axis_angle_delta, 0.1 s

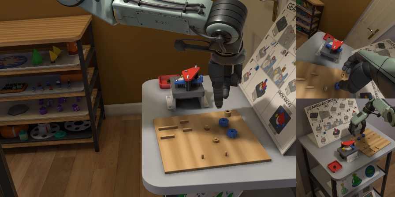R 564 -232 86, 0 1 -100, 56 83 1, 34, tips 19 30 149, 30 83 150, 8 83 150, -13 48 80. Camera 193 -927 483, 22 86 -45, 96 -28 -7

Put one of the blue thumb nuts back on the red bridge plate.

position: 0.1 -1.2 -1.1; rotation: -0.69 -0.11 0.71 0.7; thumb: 0.0 0.0 0.0; index: 0.0 0.0 0.0; middle: 0.0 0.0 0.0; ring: 0.0 0.0 0.0
